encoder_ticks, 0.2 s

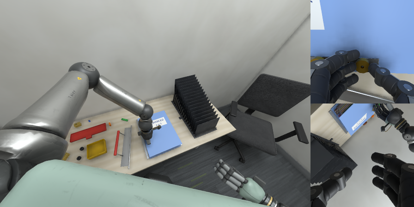R joints -14 97 -81 129 53 27 -8, 272 -277 240, 68 69 -26, -41 65 64, 32, tips 0 -26 145, 23 23 147, 0 24 147, -23 24 146. L joints 89 20 -130 112 -54 -18 -156, 397 116 80, 5 3 -100, -89 -45 -6, 19, tips 0 19 145, 23 -13 146, 0 -17 146, -23 -12 146. Torso joints 854. Base. Head 10 50. Camera 129 11 796, 63 11 -77, 17 -98 0
1891,3152,1126,3518,2653,2359,1951,32,0,-26,145,23,23,147,0,24,147,-23,24,146,3061,2275,571,3319,1435,1844,274,19,0,19,145,23,-13,146,0,-17,146,-23,-12,146,854,0,0,2048,2163,2617

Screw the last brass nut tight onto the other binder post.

1891,3152,1126,3518,2653,2359,1951,32,0,-26,145,23,23,146,0,23,147,-23,24,146,3059,2276,570,3317,1435,1843,276,19,0,20,145,23,-15,146,0,-18,146,-23,-14,146,854,0,0,2048,2162,2616
